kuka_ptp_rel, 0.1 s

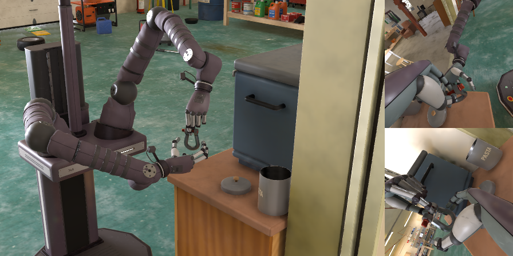R joints 26 70 48 91 57 41 -37, 530 161 148, -49 84 24, 84 52 -10, 80, tips 16 -6 139, 23 88 141, 6 89 141, -9 35 62, -22 34 56. L joints -2 14 9 100 6 53 -52, 535 161 199, -14 4 -99, -50 86 10, 0, tips 15 -32 140, 14 -51 141, 7 -37 66, -9 -36 58, -23 -35 52. Torso joints 511. Camera 1811 -983 912, -69 62 -38, 67 74 0

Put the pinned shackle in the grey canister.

R: PTP_REL {A1 0.30, A2 -0.25, A3 -0.33, A4 -0.37, A5 -0.43, A6 0.78, A7 0.56}
R: GRIP(81.2)
R: SET_ring({ring_x 0.0, ring_y -1.1, ring_z 3.0})
R: SET_little({little_x 0.3, little_y -0.1, little_z 3.4})
